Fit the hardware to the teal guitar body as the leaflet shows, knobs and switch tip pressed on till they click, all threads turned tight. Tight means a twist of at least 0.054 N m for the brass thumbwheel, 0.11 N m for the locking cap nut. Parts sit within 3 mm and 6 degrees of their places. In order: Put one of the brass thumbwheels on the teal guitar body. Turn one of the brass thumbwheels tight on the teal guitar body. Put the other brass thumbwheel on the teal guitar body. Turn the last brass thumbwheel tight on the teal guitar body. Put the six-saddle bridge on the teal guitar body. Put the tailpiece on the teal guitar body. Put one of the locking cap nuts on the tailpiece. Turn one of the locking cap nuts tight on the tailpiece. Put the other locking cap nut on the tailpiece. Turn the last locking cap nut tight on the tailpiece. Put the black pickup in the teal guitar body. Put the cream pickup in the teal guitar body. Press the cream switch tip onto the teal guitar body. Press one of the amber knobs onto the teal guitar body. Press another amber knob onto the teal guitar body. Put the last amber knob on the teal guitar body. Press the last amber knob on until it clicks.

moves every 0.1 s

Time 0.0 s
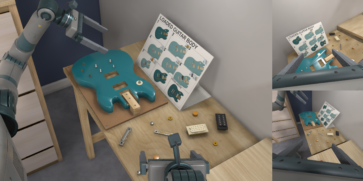C544 R520685375496567574600503503128e513699264 L466694523578562510508506401128e361719517

R499499499 L499499499
hold
L501500499
L503502499499499500500
L506504499499497501500e506499502
L510507500498496501500e509500502
L513509501497494502500e512500503
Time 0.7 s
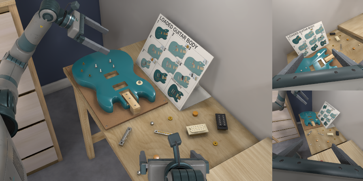C544 R520685375496567574600503503128e513699264 L468695524577563511510505401128e362719517

L516512501496493502500e514499503
L519514501496492503500e516498504
L521516501496491503500e517498504
L523517501496490503500e519498504
L525518501497489502500e521499503
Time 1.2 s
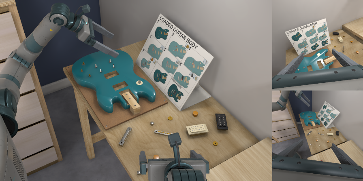C544 R520685375496567574600503503128e513699264 L475701525573566516521500402128e368718519

L526519501497489502500e522499503
L527519500498488502500e523498503
L527519500498488502500e525498503
L527517500499487501500e523494504
L526516500499487500500e524494503
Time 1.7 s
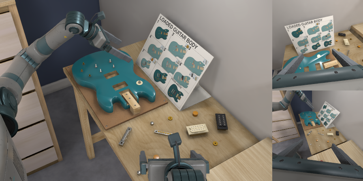C544 R520685375496567574600503503128e513699264 L486709526568569525537498407128e377717520

R499499498 L525515501500487500500e523494503
L524514500501487499500e522493503
L522512501502488499500e521492503
L520510501502488498500e521492502
L519508501503489498500e520493502
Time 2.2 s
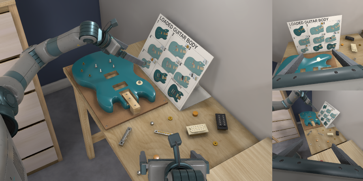C544 R520685375496567574600503503128e513699264 L496715527562569537552498415128e385714521

L517507501503490497500e519492501
L515505501503491497500e515491502
L513504501503491497500e514491502
L510502501503492497500e511493502
L508501501503494497500e512495500
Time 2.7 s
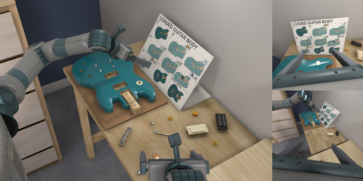C544 R520685375496567574600503503128e513699264 L502718527559565548563500423128e391711522

L507500501503495497500e510496500
L505500501502496498500e508498500
L503500500502497498500e506498500
hold
L500499499
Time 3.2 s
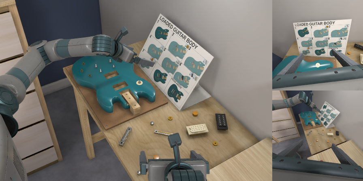C544 R520685375496567574600503503128e513699264 L504719528558562553567500426128e393709522

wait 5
L499497498
hold
hold
hold
hold
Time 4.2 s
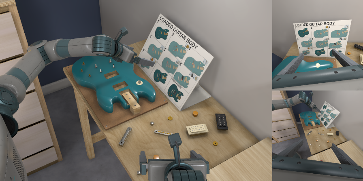C544 R520685375496567574600503503128e513699264 L504718528558562553568500426128e393709522

L504505491497500503500
L511512483493500507460
L521521470488500513460
L530528460484500518460e572514481
L536534450480500522460e580501479
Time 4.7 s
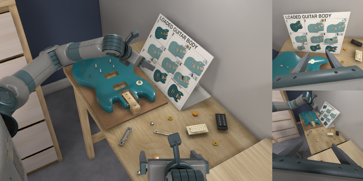C544 R520685375496567574600503503128e513699264 L511726520548576544568499426055e406713519

L539537444479500524463e580487478
L539539441478499525500e576478477
L538540441478499524500e573474474
L536543443478499524500e566475472
L535546447479499522500e563483467
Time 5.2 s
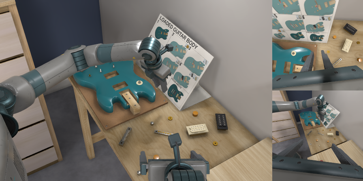C544 R520685374496567574600503503128e513699264 L527742498519597518569500427033e435706511

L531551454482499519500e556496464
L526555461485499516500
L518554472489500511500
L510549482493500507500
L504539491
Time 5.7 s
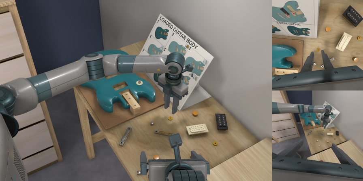C544 R520685374496567574600503503128e513699264 L536763485500600500569501428033e452708499

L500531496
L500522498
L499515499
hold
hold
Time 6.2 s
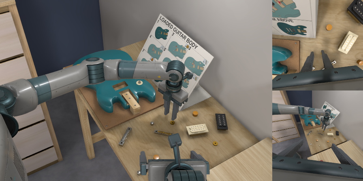C544 R520685374496567574600503503128e513699264 L536771485499600500569500428033e452712497

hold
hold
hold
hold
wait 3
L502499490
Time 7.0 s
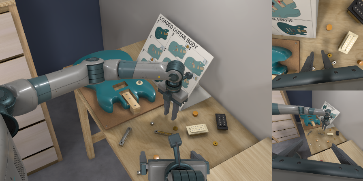C544 R520685374496567574600503503128e513699264 L536771485499600500569500428033e452712497

L505499481
L509499470
L511499464
L511498465500500499500
L509498471
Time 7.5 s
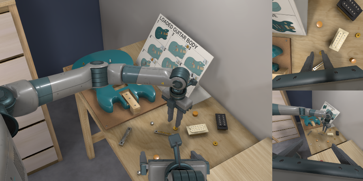C544 R520685374496567574600503503128e513699264 L540771474500600500569500428033e457713493

L505498482
L502499490
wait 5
L499499500
hold
hold
hold
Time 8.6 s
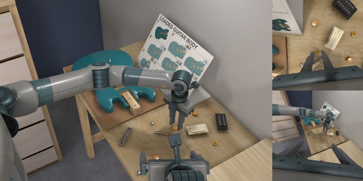C544 R520685374496567574600503503128e513699264 L541771470500600500569500428033e458713491

L499499500
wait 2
L499507500
L499514500
L498516500
L499511500
L499505500
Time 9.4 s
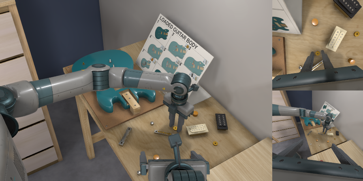C544 R520685374496567574600503503128e513699264 L541775471500600500569500428033e458715490

hold
hold
L499500500500500500482
hold
hold
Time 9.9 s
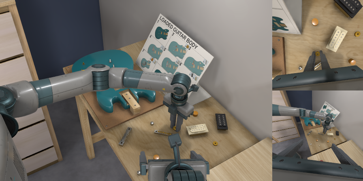C544 R520685374496567574600503503128e513699264 L541775471500600500569500428020e458715490

hold
hold
L499500499500500500494
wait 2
L499489499
L498476500500499500500
L495457503500497500500
L490443508500493500500
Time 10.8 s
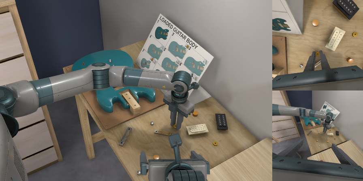C544 R520685374496567574600503503128e513699264 L541770471500600500570500428020e458713491

L477437520500485500500e487464525
L463440533500476500500e472457538
L449451546500467500500e455457548
L439465554499461501500e444466549
L433479559499457501500
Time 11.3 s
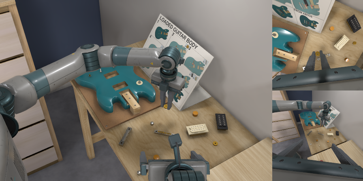C544 R520685374496567574600503503128e513699264 L527749483501600501589499454020e446699505

L431489561499455501500
L431495562499454501500
L430498563499454501500
L430499562499454501500
L430498562500454501500
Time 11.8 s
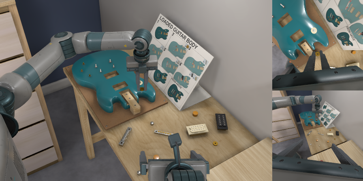C544 R520685375496567574600503503128e513699264 L501747507501600500599499513020e418695520

L431498562500454501500
L431498562500454501500
L431499562500454500500
L431500561500454500500
L431501561501454500500
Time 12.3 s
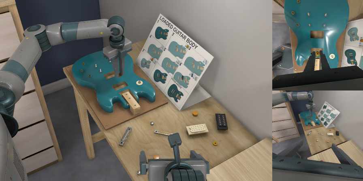C544 R520685375496567574600503503128e513699264 L474747532500600499573500569020e390691526

L434502559501456501500
L442506551501461501500
L453510542500469501500
L469514527500480500500
L483515514
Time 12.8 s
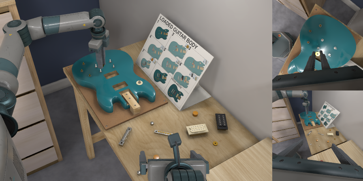C544 R520685375496567574600503503128e513699264 L453750551500600499532501595020e372685525

L492514505501496500500
L497510501
hold
hold
hold
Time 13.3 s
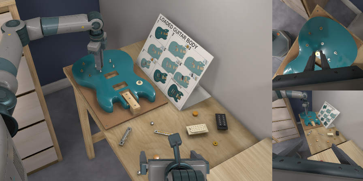C544 R520685375496567574600503503128e513699264 L451755552500600500528500596020e371685525

hold
hold
hold
L500498498
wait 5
L499499498
hold
hold
hold
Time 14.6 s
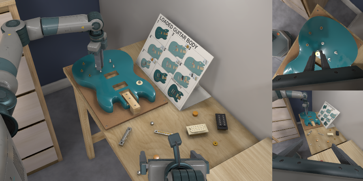C544 R520685375496567574600503503128e513699264 L451755552500600500528500596020e371685525

L499500499
L499502498
L499503498
L499503498
L499504499
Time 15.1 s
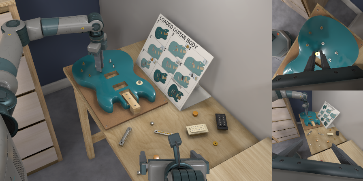C544 R520685375496567574600503503128e513699264 L451756552500600500528500596020e370685525

L499504499
L499503499
hold
hold
hold
L499504498
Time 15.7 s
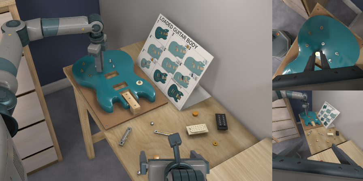C544 R520685375496567574600503503128e513699264 L451757552500600500528500596020e370685525

L499508498
L499510498
L499509499499503500500
L499505499500523500500
L499502498500546500500
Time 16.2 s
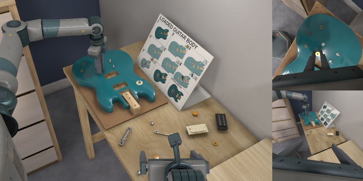C544 R520685375496567574600503503128e513699264 L451760552500600500533500594020e371686525

L499501498500565500500
L499501498500575500500
L500501498500579500500
L500501498500580500500
L500501498500580500500
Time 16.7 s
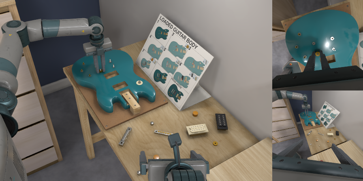C544 R520685375496567574600503503128e513699264 L451760552500600500596500529020e371686525

L499501498500580500500
L499501497500580500500
L499501497500580500500
L499501497500580501500
L499501497500580501500
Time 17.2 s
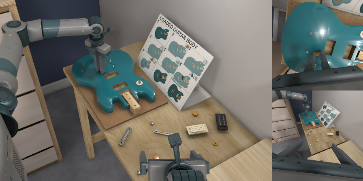C544 R520685375496567574600503503128e513699264 L452760552500600501572500430020e371686525

L499501497500580501500
L499501497499580500500
L499501497499580500500
L499501497499580500500
L498501497500580500500
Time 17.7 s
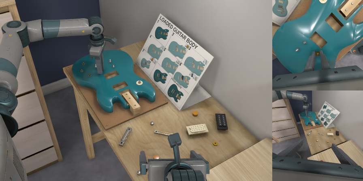C544 R520685375496567574600503503128e513699264 L452760552500600500474500403020e371686525

L498501497500581500500
L498501498500581501500
L498500498500580501500
L498500498500580501500
L498500498500580501500
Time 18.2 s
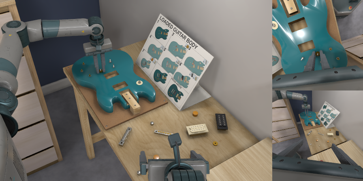C544 R520685375496567574600503503128e513699264 L452760552500600500403500476020e370686525

L498500498500580500500
L498500498500580500500
L498500498500579500500
L499500498500561501500
L499500498500538501500
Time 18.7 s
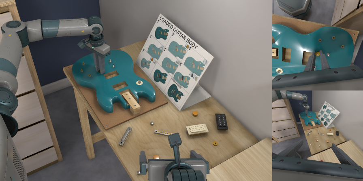C544 R520685375496567574600503503128e513699264 L451760552501600500430500571020e370686525

hold
hold
hold
hold
L499500498500500500510
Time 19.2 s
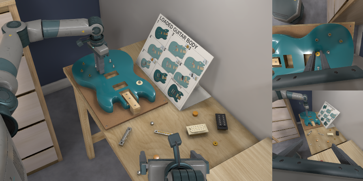C544 R520685375496567574600503503128e513699264 L451760552500600500441500581020e371686525

L499500498500500500507
L499499499500499500500
L499498499500481500500
L499498499500458500500
L500499499500438500500
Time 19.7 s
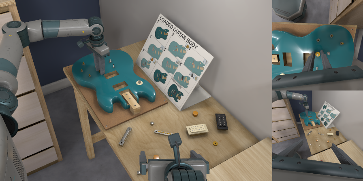C544 R520685375496567574600503503128e513699264 L451761552500600500429500571027e371686525

L500499499500427500500
L500499499500423500500
L499498499500421500500
L499498499500421500500
L499498499500420500500
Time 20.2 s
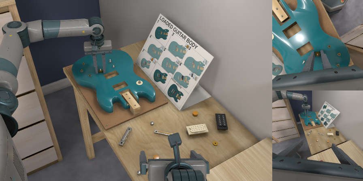C544 R520685375496567574600503503128e513699264 L451761552500600500402500478027e371687525

L499499499500420500500
L499499499500421500500
L499499499500421500500
L499498499501421500500
L499498499501421500500
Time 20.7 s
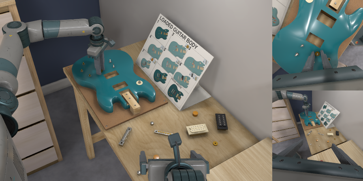C544 R520685375496567574600503503128e513699264 L451761552500600500472499404027e371687525

L499498499501421500500
L500499499500420500500
L500499499500420500500
L500499499500420500500
L499499498500421500500
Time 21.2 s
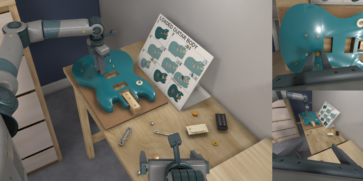C544 R520685375496567574600503503128e513699264 L452761552500600500571500430027e371687525

L499499498500421500500
L499498498500421500500
L499498499500421500500
L499498499501421500500
L499499499500420500500
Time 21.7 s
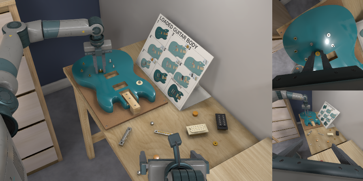C544 R520685375496567574600503503128e513699264 L451761552500600500596500528027e371687525

L499499499500420500500
L499499499500421500489
L499498499500436500500
L499498499500458500500
hold
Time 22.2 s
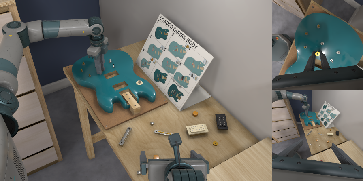C544 R520685375496567574600503503128e513699264 L452761552500600500534500594020e370687525

hold
L499498498500513500494
L499498498500538500500
L499498498500560500500
L499498498500572500500
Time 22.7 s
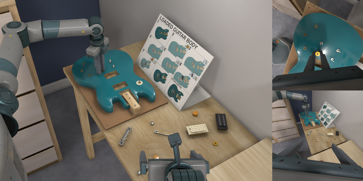C544 R520685375496567574600503503128e513699264 L452761552500600500554500584020e370687525

L499498498500578500500
L499498498500580500500
L499498498500580500500
L499498498501580500500
L499498498501579500500
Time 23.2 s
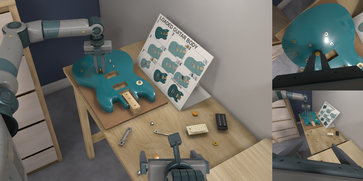C544 R520685375496567574600503503128e513699264 L452761552500600500600500495020e371687525

L499498498500579500500
L499498498500579500500
L499498498500580500500
L499498498500580500500e502499501
L499498498500580500500
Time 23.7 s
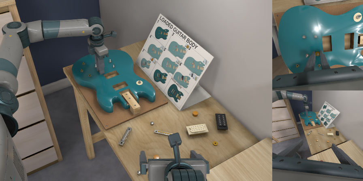C544 R520685375496567574600503503128e513699264 L451761552500600500544500410020e371687525

L499498498500579500500
L499498498500579500500
L499498498500579500500
L499498498500580500500
L499498498500580500500
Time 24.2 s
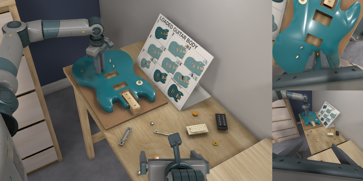C544 R520685375496567574600503503128e512699264 L451761552500600500442500418020e371686525

L499498498500580500500
L499498498500579500500
L499498498500579500500
L499498498500579500500
L499498498500579500500
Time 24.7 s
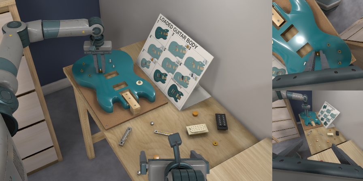C544 R520685375496567574600503503128e512699264 L452761552500600500401500511020e371686525

L499498498500579500500
L499498498500569500500
L499498498500547500500
hold
hold
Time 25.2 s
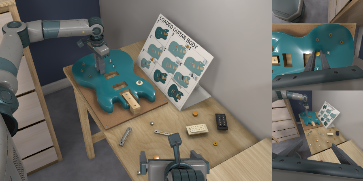C544 R520685375496567574600503503128e512699264 L452761552500600500439500580020e371687525

hold
hold
hold
L499498498500500500510
L499498498500499500507
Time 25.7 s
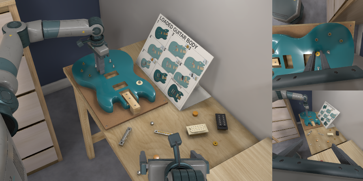C544 R520685375496567574600503503128e512699264 L452761552500600500442500581029e371687525

hold
L499498499
L499498499500489500500
L499498499500467500500
L499498499500445500500
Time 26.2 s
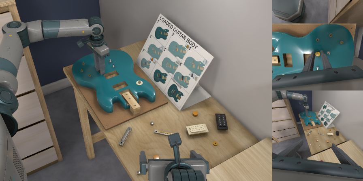C544 R520685375496567574600503503128e513699264 L451761552500600500433500575027e371687525

L499499499500430500500
L499499499500424500500
L499499499500422500500
L499499499500421500500
L499499498500421500500
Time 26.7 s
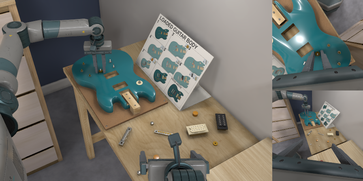C544 R520685375496567574600503503128e513699264 L451761552500600500401500486027e371687525

L499498498500421500500
L500498498500421500500
L500498499500421500500
L500499499500421500500
L499499499501420500500
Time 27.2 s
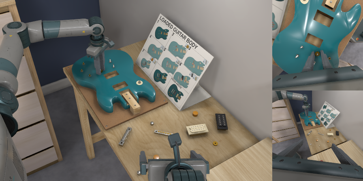C544 R520685375496567574600503503128e513699264 L452761552499600500464499407027e371687525

L499499499501420500500
L499498499501420500500
L499498499500421500500
L499498499500421500500
L499499499500421500500
